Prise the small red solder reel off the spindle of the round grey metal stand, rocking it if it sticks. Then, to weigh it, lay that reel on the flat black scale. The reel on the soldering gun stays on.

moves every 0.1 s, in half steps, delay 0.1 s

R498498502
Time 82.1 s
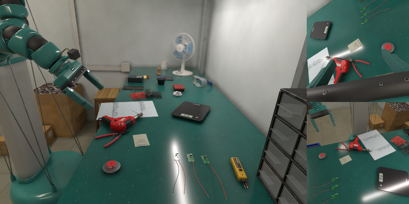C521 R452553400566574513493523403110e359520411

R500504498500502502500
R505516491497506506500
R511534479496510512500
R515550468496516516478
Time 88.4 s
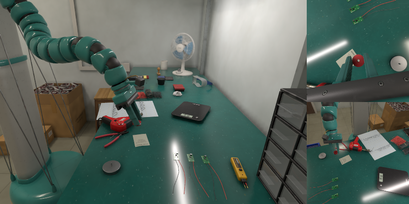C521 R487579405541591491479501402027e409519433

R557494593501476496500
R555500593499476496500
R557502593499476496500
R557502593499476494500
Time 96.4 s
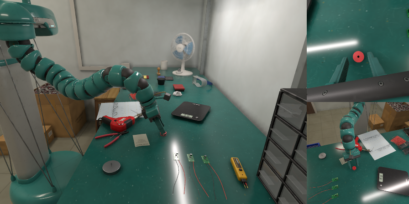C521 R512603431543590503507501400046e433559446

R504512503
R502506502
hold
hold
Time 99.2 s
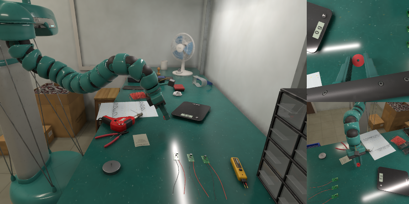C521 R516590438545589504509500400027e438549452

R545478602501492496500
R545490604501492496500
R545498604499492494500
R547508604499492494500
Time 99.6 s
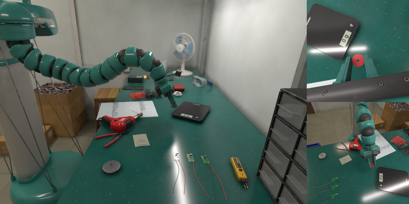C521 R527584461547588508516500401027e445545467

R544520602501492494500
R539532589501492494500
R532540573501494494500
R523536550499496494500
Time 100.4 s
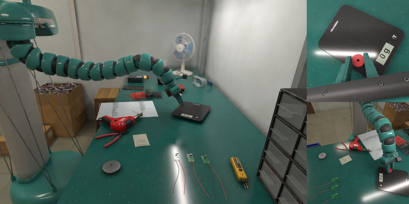C521 R540595489550586512524499403027e452546486

hold
hold
R498510502
R498524502
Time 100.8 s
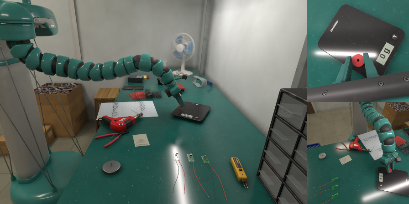C521 R540596489550586512524499403027e452547486

R498526502
R500518502
R500512502
R498508500
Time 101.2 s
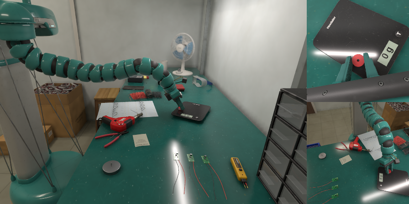C521 R540601489550586512524499403027e452549486

R496504499
hold
hold
hold
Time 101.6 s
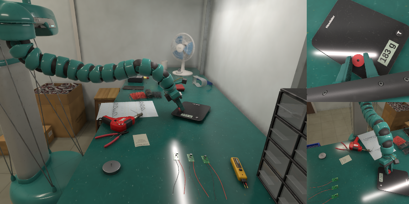C521 R540602489551585512524499403027e452550486

R498502502
R498504502500500500522
hold
hold
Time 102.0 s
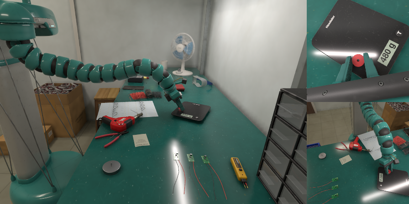C521 R540602489551585512524499403027e452550486

R500502502
R497496504500500500505
R495482503
R494462501500500500536
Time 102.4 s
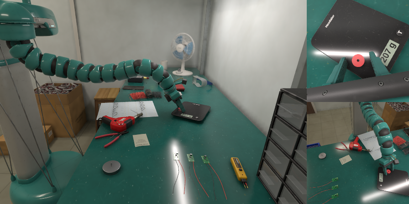C521 R540602489550586512524500403054e452550486

R488440498
R480430497500500500535
R473434494
R473438494
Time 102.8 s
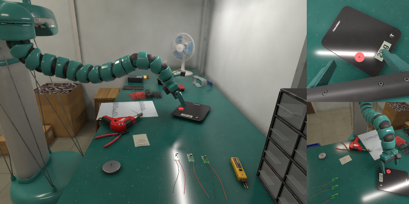C521 R537590489551585512524499403110e450548485

R477452494
R482464497
R490480497
hold
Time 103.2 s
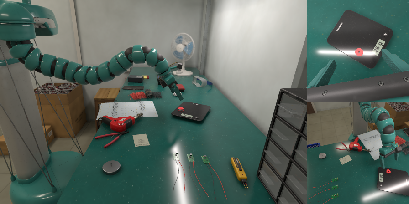C521 R533582487551585512524499403110e448546482

hold
hold
hold
hold
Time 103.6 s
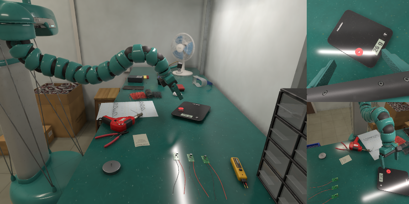C521 R532581487550586512524500403110e448545482

hold
hold
hold
hold
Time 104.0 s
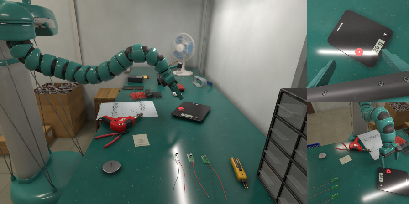C521 R532581487550586512524500403110e448545482

done
